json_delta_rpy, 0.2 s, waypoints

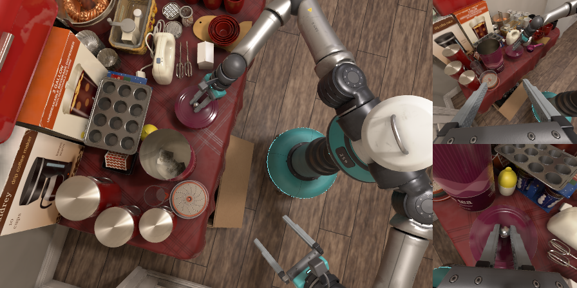R 371 -397 98, 64 -1 -77, -2 -100 0, 22. L 382 52 368, 14 -74 -66, -99 -12 -7, 80. Camera 447 -111 1100, -7 -13 -99, -87 50 0

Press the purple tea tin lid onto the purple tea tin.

{"right": {"position": {"x": 3.6, "y": 0.4, "z": 50.0}, "rotation": {"roll": 0.0, "pitch": 0.0, "yaw": -1.0}, "grip": 0.00}}
